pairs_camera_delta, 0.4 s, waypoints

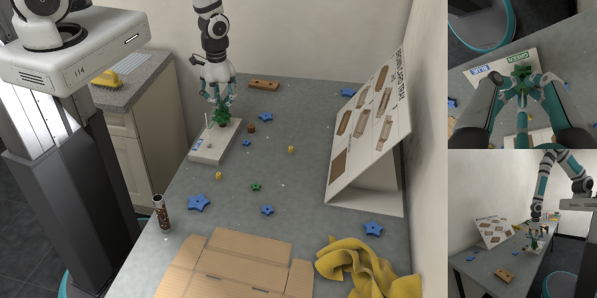R -10 -148 1206, 7 77 64, 100 -2 -8, 24, tips 0 -20 145, 19 -6 146, 12 17 145, -12 17 145, -19 -6 146. Base. Camera 1568, -7 -77 -64

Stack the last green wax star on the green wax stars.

position x=+0 y=-5 z=-4 rotation rx=+0.0 ry=-0.6 rz=-0.4 grip=+6 thumb thumb_x=+0 thumb_y=-4 thumb_z=+1 index index_x=+4 index_y=-1 index_z=+1 middle middle_x=+2 middle_y=+2 middle_z=+1 ring ring_x=-1 ring_y=+2 ring_z=+1 little little_x=-2 little_y=+0 little_z=+1 | base forward=+0 left=+0 turn_left=+0.0
